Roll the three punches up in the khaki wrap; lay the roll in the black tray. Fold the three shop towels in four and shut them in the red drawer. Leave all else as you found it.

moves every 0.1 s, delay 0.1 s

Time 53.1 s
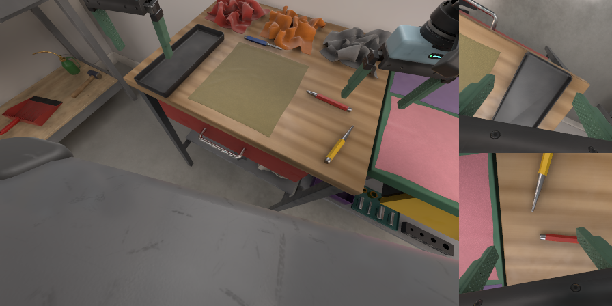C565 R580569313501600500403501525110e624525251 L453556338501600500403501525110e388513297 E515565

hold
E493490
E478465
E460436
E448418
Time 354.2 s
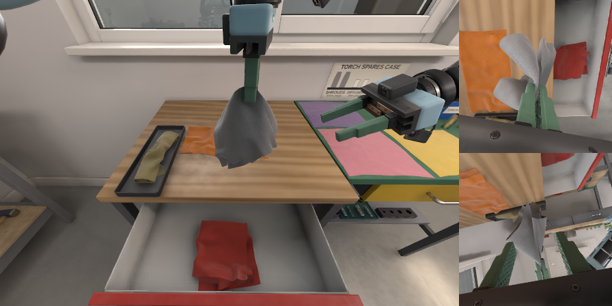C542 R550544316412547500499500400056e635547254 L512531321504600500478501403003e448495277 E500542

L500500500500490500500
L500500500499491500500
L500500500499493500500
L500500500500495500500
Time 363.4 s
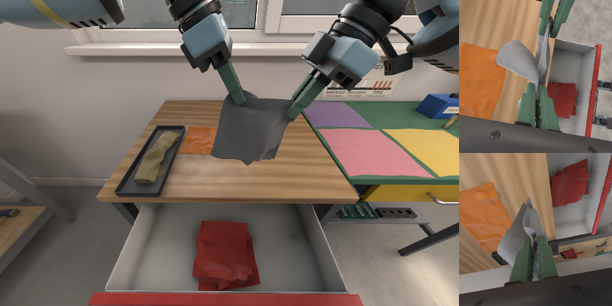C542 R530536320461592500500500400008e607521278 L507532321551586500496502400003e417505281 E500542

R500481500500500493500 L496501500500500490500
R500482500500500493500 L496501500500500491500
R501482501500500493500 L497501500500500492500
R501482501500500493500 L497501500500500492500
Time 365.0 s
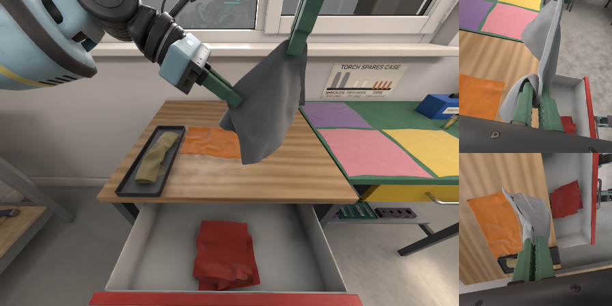C542 R525513320486599500499500400004e583500279 L506531321579562500497503400004e400520281 E500542

L500500500500500500505
hold
hold
L500500500500500500518
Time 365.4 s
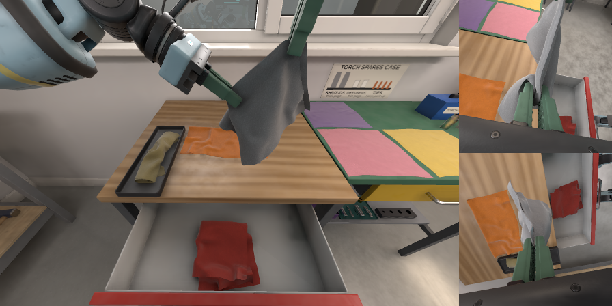C542 R525513320486599500499500400004e583500279 L506531321579561500497503400008e400520281 E500542

R500499500
R499499500
hold
L499500500500500500513
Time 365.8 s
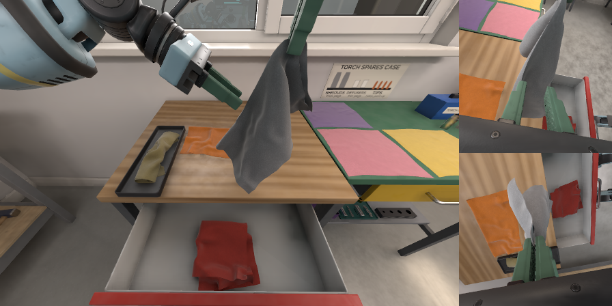C542 R525513320486599500499500400004e583500279 L506531321579561500497503400033e400520281 E500542

hold
R500499500 L498500500500500500507
L494499500
R500498500 L488498500500500499505
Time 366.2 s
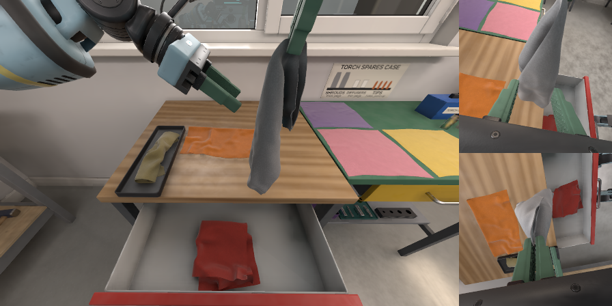C542 R525513320486599500499500400004e583500279 L505531321579561500497503400046e399520280 E500542

R500497500 L482497500
R499496500 L477497500500500499503
R499496500500500499500 L477497500500500498500e483503490
R500496500 L480498500500500498500
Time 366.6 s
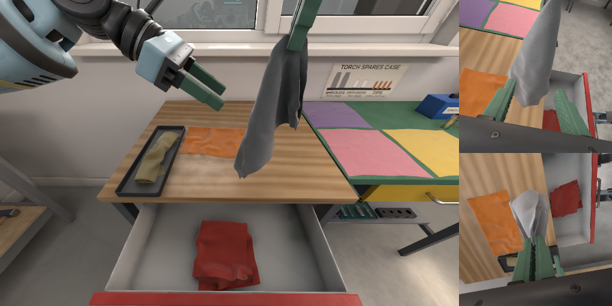C542 R525511320487599500500500400004e582499279 L495530321581559500498503400054e393522277 E500542

R500496500500500499500 L485501500500500498500
R500495500500500499500e497493496 L489506500
R500496500e498491495 L490513500499500498500
R500496500e498493496 L491517499500500498500
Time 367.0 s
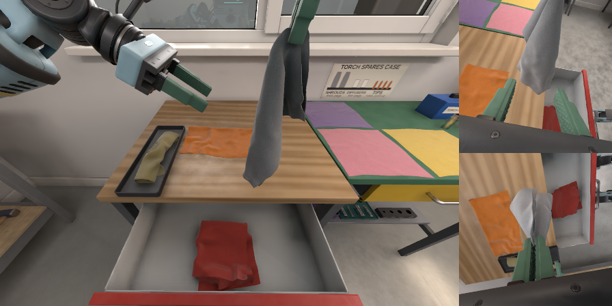C542 R525509320488599500500500400004e580496278 L489533321582557500498503400054e388525274 E500542

R500496500500500499500e497495497 L492522500500500498500
R500496500e496494497 L492525500500501498500
R500496500e497494497 L492527500500500497500
R500496500 L493528499500500497500
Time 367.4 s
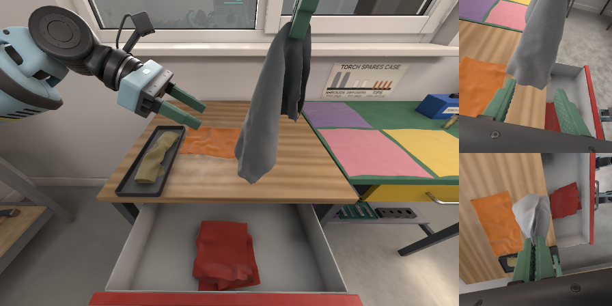C542 R525508320489599500499500400004e579494276 L486543321584554500498503400054e383532272 E500542

R500497500500500499500 L494528500500500498500
R500498500 L495528500500500498500
L495525500500500498500
L496523500
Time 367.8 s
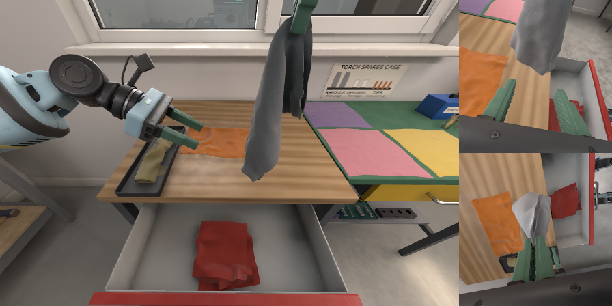C542 R525507320490599500499500400004e578493276 L484556321586551500498503400054e380540270 E500542

L497518500500500499500
L497513500
L498507500
hold
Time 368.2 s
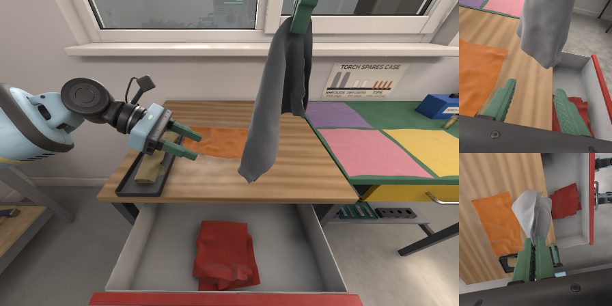C542 R525507320490599500499500400004e578493276 L483560321586550500498503400054e379543269 E500542

R500500500
hold
hold
hold
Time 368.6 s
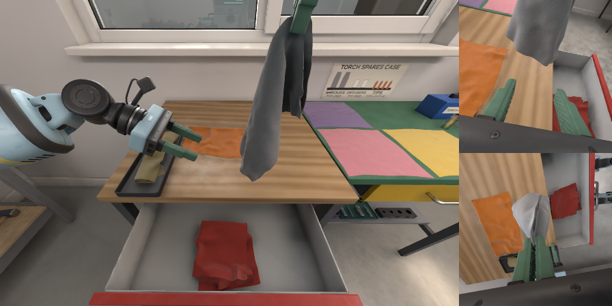C542 R525507320490599500499500400004e578493276 L483561321586550500498503400054e379543269 E500542

hold
hold
hold
hold
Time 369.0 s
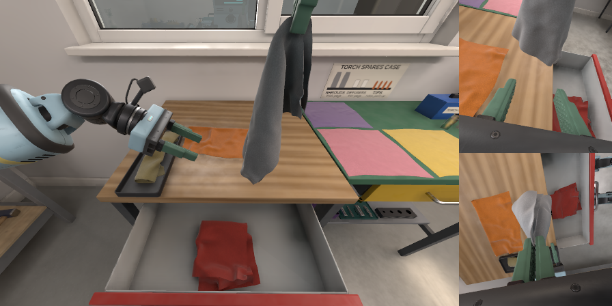C542 R525507320490599500499500400004e578493276 L483561321586550500498503400054e379543269 E500542

hold
hold
hold
hold
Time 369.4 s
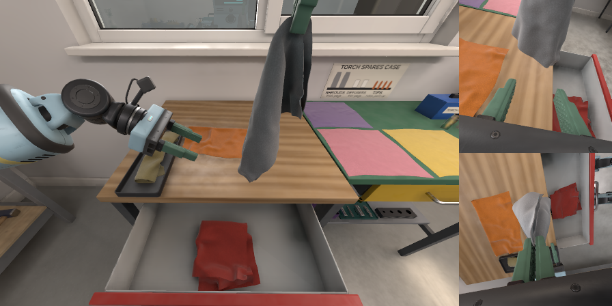C542 R525507320490599500499500400004e578493276 L483561321586550500498503400054e379543269 E500542

hold
hold
hold
hold
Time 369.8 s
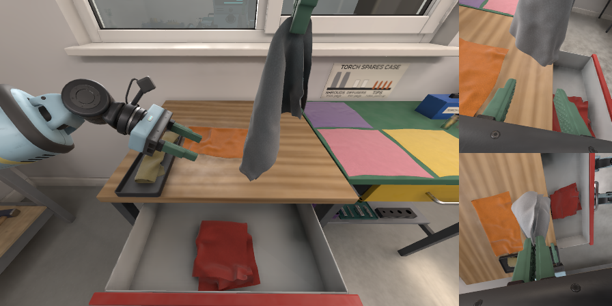C542 R525507320490599500499500400004e578493276 L483561321586550500498503400054e379543269 E500542

hold
hold
hold
hold
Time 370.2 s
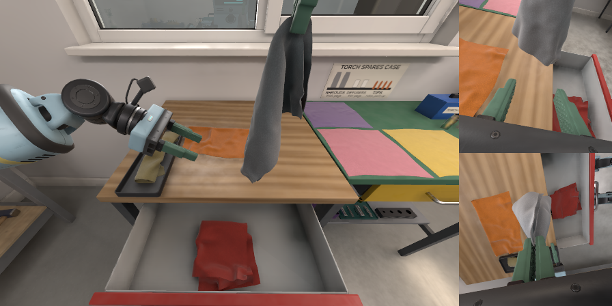C542 R525507320490599500499500400004e578493276 L483561321586550500498503400054e379543269 E500542

hold
hold
hold
hold
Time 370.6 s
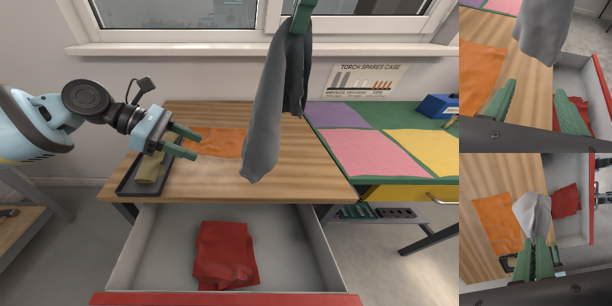C542 R525507320490599500499500400004e578493276 L483561321586550500498503400054e379543269 E500542

hold
hold
hold
hold
hold
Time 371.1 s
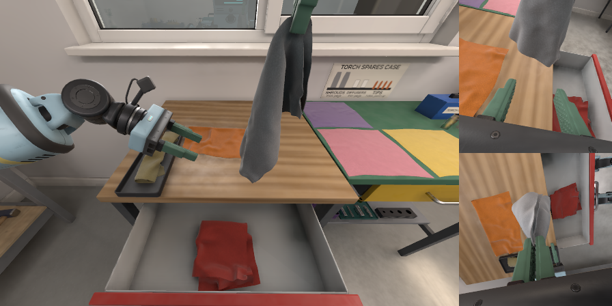C542 R525507320490599500499500400004e578493276 L483561321586550500498503400054e379543269 E500542

hold
hold
hold
hold
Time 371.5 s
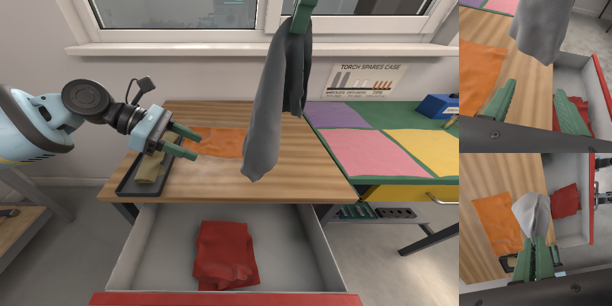C542 R525507320490599500499500400004e578493276 L483561321586550500498503400054e379543269 E500542

hold
hold
hold
hold
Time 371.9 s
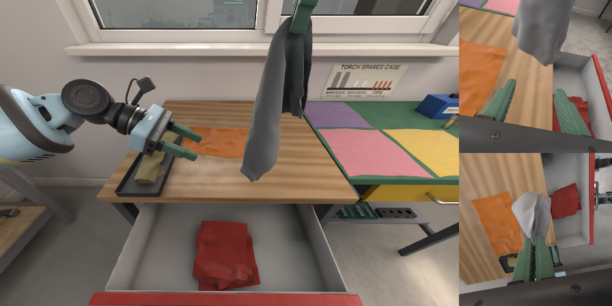C542 R525507320490599500499500400004e578493276 L483561321586550500498503400054e379543269 E500542

hold
hold
hold
hold
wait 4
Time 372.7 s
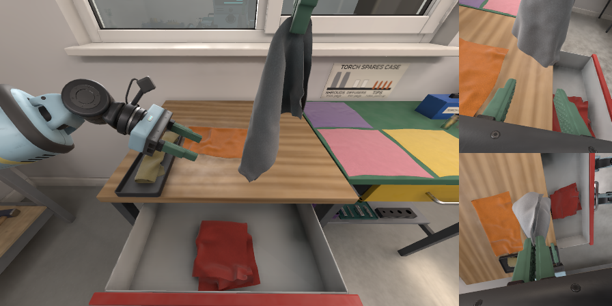C542 R525507320490599500499500400004e578493276 L483561321586550500498503400054e379543269 E500542

hold
hold
hold
hold
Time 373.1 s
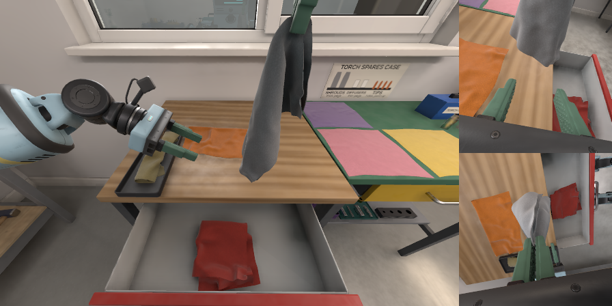C542 R525507320490599500499500400004e578493276 L483561321586550500498503400054e379543269 E500542

hold
hold
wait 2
R500500500500503501500 L499499500500500499500
R500500500499507501500 L498498500
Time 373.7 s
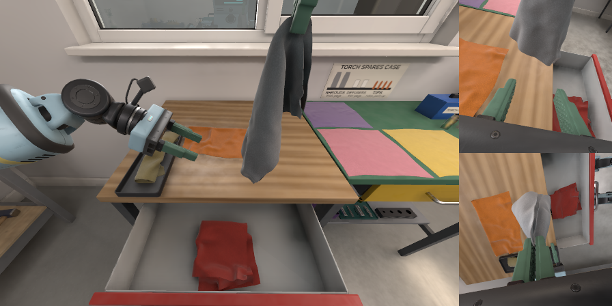C542 R525507320489599500498500400004e578493276 L483560321587550500498503400054e379543269 E500542

R500500500499509501500 L497497500500500499500
R499499501499510501500 L497496501
R499499501498512501500e500496497 L496497501500500499500
R499499500498513501500 L496496500
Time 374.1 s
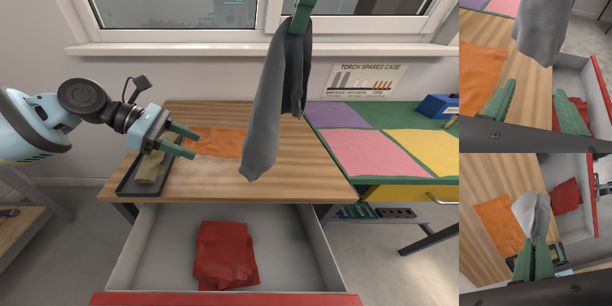C542 R524507321488599500482497402004e578493276 L481559321587549500498503400054e378543268 E500542

R500499500498514502500 L496496500500500499500
R500500501498514502500 L496495500500500498500
R500500501498515501500 L495496501
R499500501498515501500 L495496501500500499500
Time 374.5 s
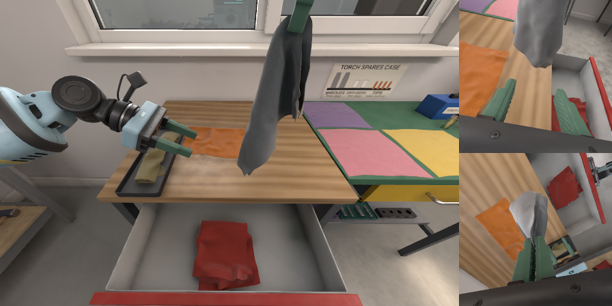C542 R524507321486599500464495407004e579492275 L480557321588547500498503400054e377544267 E500542

R499499500498515502500 L495495500500500499500
R500499500497516502500 L495494500500500498497
R500499501497516502500 L495494500500500498497
R499499501497516502500e501497497 L496495501
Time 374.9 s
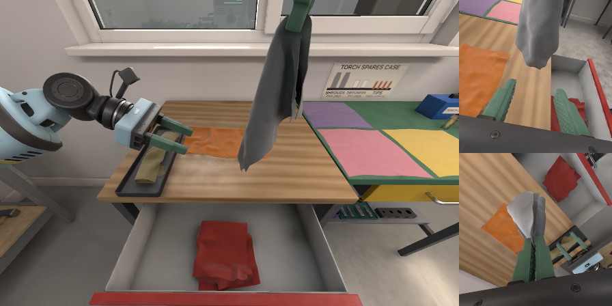C542 R524506321483599500441490420004e580492275 L477555321589545500498503400051e376544266 E500542

R499499500497516502500 L496495501500500499500e498497498
R500499500497516502500 L496494500500500498500e498497498
R499499501497515503500 L496495500
R499500501497515503500 L496495501500500499500
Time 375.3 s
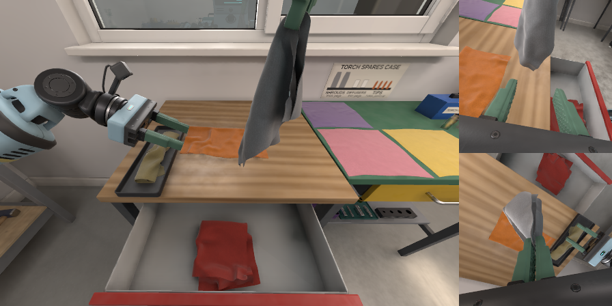C542 R524506321481598500426485435004e581491274 L476553322590543500498503400051e375543265 E500542

R500500501497515502500 L497495501500500498500
R500499500496515502500 L498495500
R499499500496515503500 L498495500500500499500
R499500501496515504500 L499495501
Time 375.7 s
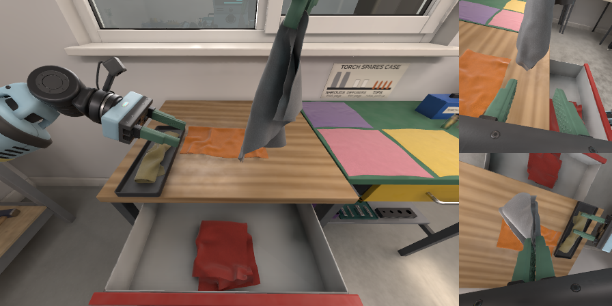C542 R523505321477597500414480454004e582491273 L474550322591542500498503400051e375543264 E500542

R499500501496516504500 L500496501500500499500
R499499501496516504500 L500495500500501499497
R499499500496516504500 L500495500500500499497
R499499500495515504500 L501495500500500499500
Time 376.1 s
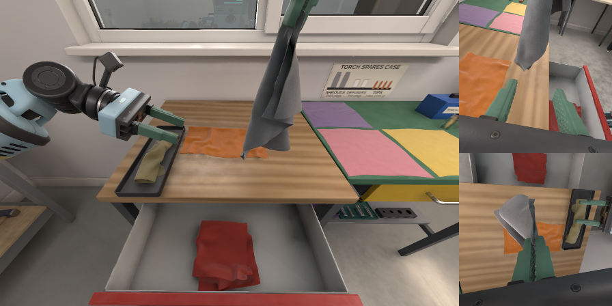C542 R523505322472596500407472477004e585491273 L474548322591540500498504400048e375542264 E500542

R499499501494515504500 L501495500500500499500
R499499501494516504500e505506503 L500495500500500499500
R499500501495516505500 L500495501500500499500
R499500500494515505500 L501495501500500499500
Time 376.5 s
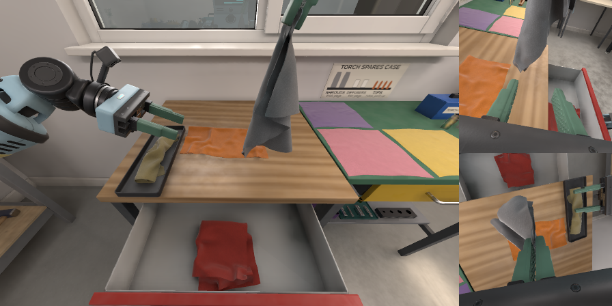C542 R522505322466594500406466503004e587494274 L474546322592539500498504400048e375542264 E500542

R499499500494515505500 L501495500500500499500
R499499501494515505500e506508503 L500495500500500499500
R499499501493515505500 L500495500500500499500
R499500501493514505500 L501494501500500499500
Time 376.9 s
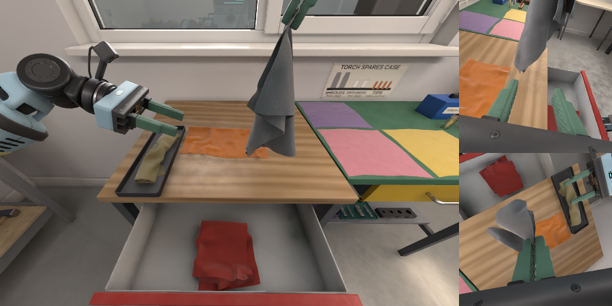C542 R522505322458591500413460530004e590496275 L474544322593537500498503400048e375542265 E500542

R498499500493514505500e506506502 L501494501500500498500
R499500500493514505500 L501494500
R499500500493513506500 L501495500
R499499500492513506500e507508502 L501495500500500499500
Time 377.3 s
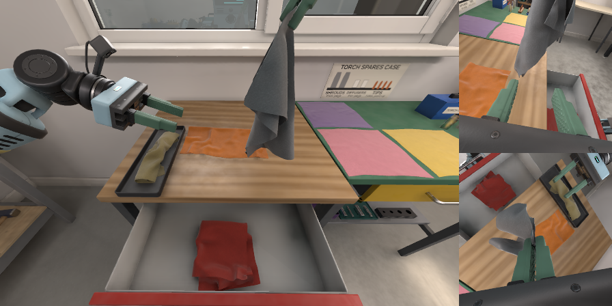C542 R521505322453588500423459549004e593498275 L475541322593536500498503400048e376542265 E500542

R499499500491514506500 L501495500
R499500501491514507500e508512504 L501495501500500499497
R499500500491514507500 L501494501500500499500
R499500501490514507500 L501495500
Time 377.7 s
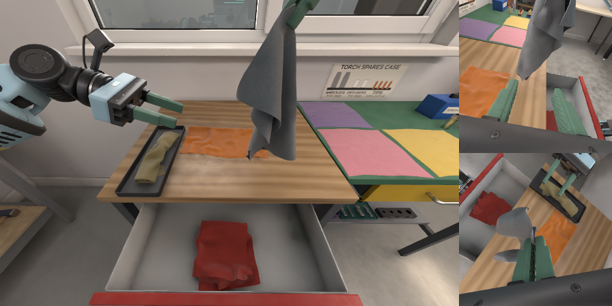C542 R521505323444583500440459569004e596503276 L475539323594534500498503400045e376541266 E500542

R498499500490514508500e509513503 L501495500500500499500
R499499500490514508500 L501495500
R499500501489513508500 L502496501500500499500
R499499500488512508500 L501496500
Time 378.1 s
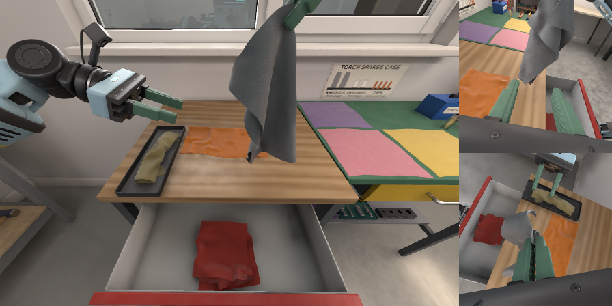C542 R520504323434575501463467587004e600507277 L476537323594533500498503400045e376541266 E500542

R498500500489511508500 L501496500500500499500
R499500501489511508500 L501496500
R499500500489510507500 L501496500
R499500500490510507500 L501496500500500499500
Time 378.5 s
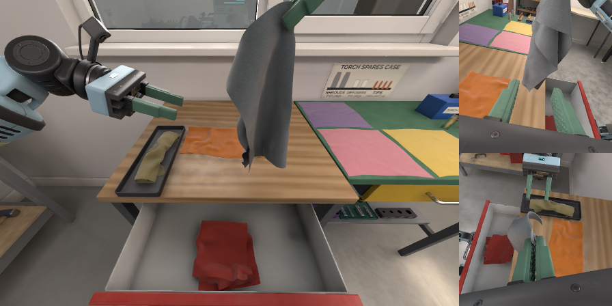C542 R520504323427568500480478595004e604510276 L476535323595532500498503400045e377540266 E500542

R499499500490509506500 L500497500
R499499500491507506500 L500498500
R499500501492507505500 L500497501
R500500500492506505500 L501497500
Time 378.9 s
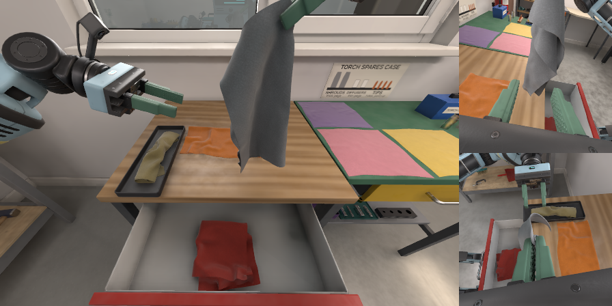C542 R519504323421561501495492600004e607513275 L476534323595532500498503400045e377540266 E500542

R500500500493504504500 L501498500
R500500501495503503500 L500499500500500499500
hold
R500500500499501501500 L500500500
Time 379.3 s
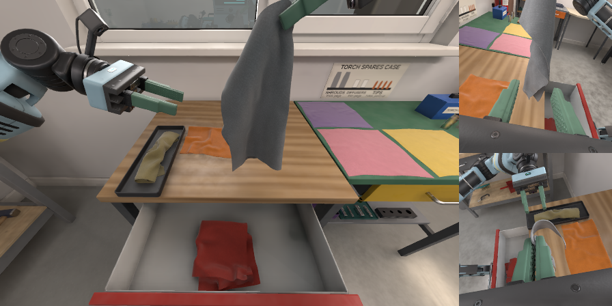C542 R519504323418557500500500600004e608514275 L477533323595531500498503400045e377540266 E500542

hold
hold
hold
hold
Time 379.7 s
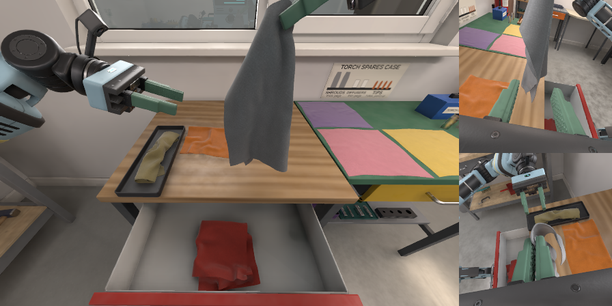C542 R519504323418557500500500600004e608514275 L477533323595531500498503400045e377540267 E500542

hold
hold
hold
hold
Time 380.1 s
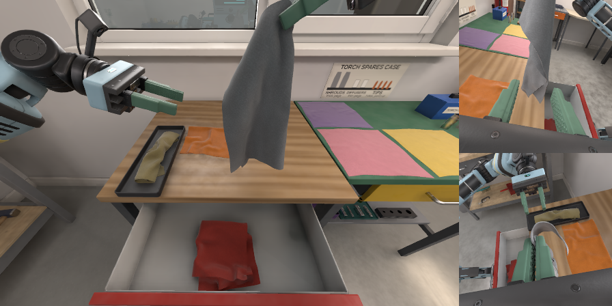C542 R519504323418557500500500600004e608514275 L477533323595531500498503400045e377540267 E500542

hold
hold
hold
hold
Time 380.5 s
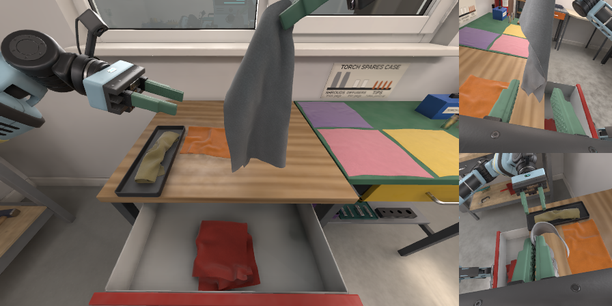C542 R519504323418557500500500600004e608514275 L477533323595531500498503400045e377540267 E500542

hold
hold
hold
hold
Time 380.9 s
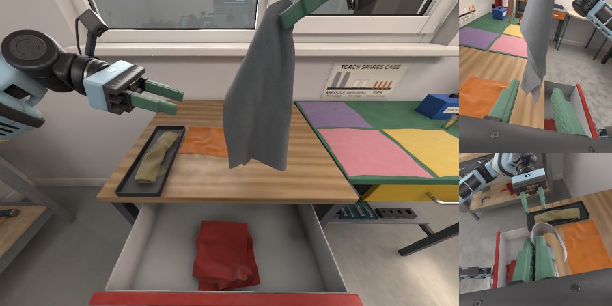C542 R519504323418557500500500600004e608514275 L477533323595531500498503400045e377540267 E500542

hold
hold
hold
hold
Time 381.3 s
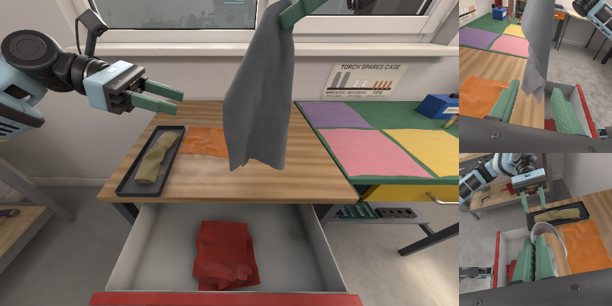C542 R519504323418557500500500600004e608514275 L477533323595531500498503400045e377540267 E500542

hold
hold
hold
hold
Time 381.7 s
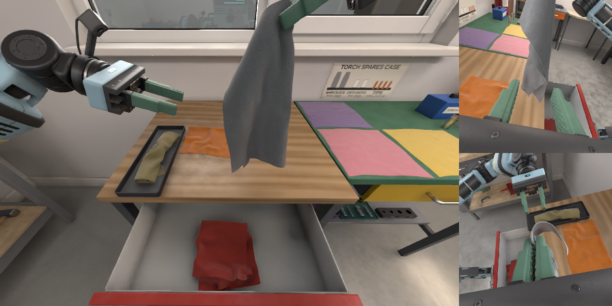C542 R519504323418557500500500600004e608514275 L477533323595531500498503400045e377540267 E500542

hold
hold
hold
hold
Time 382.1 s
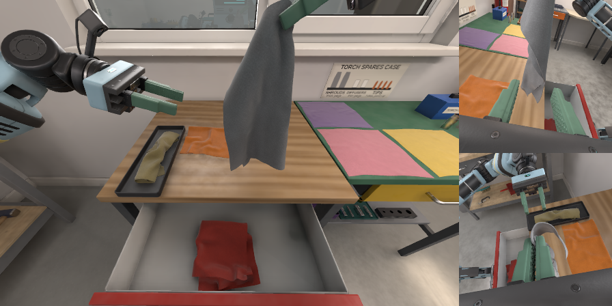C542 R519504323418557500500500600004e608514275 L477533323595531500498503400045e377540267 E500542

hold
hold
hold
hold
hold
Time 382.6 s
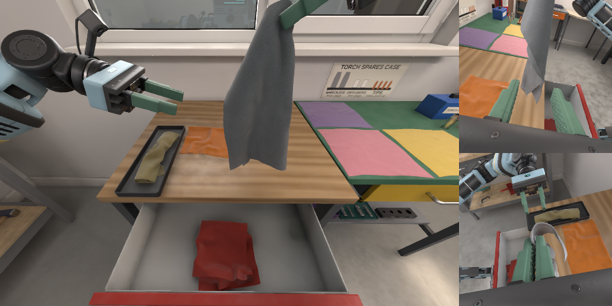C542 R519504323418557500500500600004e608514275 L477533323595531500498503400045e377540267 E500542

hold
hold
hold
hold
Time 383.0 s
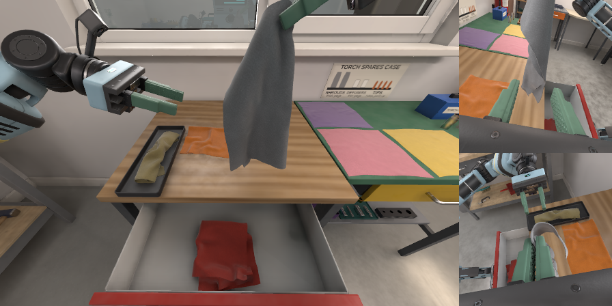C542 R519504323418557500500500600004e608514275 L477533323595531500498503400045e377540267 E500542

hold
hold
R500500500500500496500
R501500499500500492500
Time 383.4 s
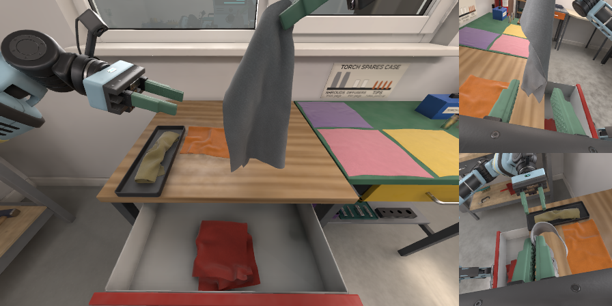C542 R519504323418558500500500600004e608514275 L477533323595531500498503400045e377540267 E500542

R501501499500500490500
R501502500500501489500
R501502500500501487500
R502501500500500486500
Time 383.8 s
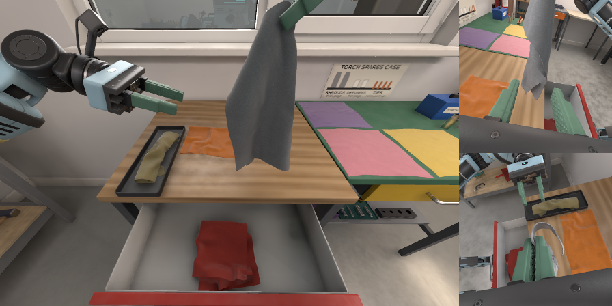C542 R520505323428569501501500600004e602508275 L477533323595531500498503400045e377540267 E500542

R502501500500500486500
R501501500500500485500e481481498
R501502500500500484500
R501502500500500484500
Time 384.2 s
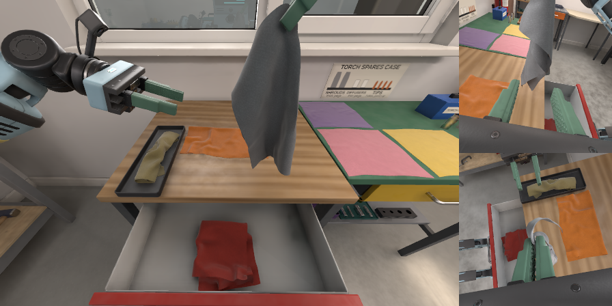C542 R520505323448585500500500600004e594500275 L477533323595531500498503400045e377540267 E500542

R502502500500500485500
R502501500500500485500
R502502500500501486500
R501502500500501487500
